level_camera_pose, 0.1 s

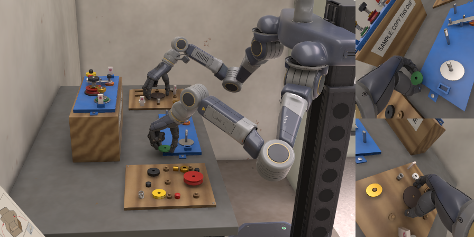R -76 677 1810, 0 100 0, -87 0 -50, 77, tips 15 1 125, 23 92 126, 6 92 126, -10 40 66, -21 39 60. L -31 673 1304, 0 100 0, 85 0 -52, 37, tips 15 -20 124, 24 -72 125, 6 -73 125, -10 -40 60, -21 -40 54. Base. Camera 693, 1 40 92, 100 -2 0
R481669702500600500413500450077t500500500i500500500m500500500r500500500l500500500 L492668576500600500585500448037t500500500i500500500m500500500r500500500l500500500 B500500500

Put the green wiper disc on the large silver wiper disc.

L495662579500600500585500448022t501488498i499506499m500505499r500500499l500499498
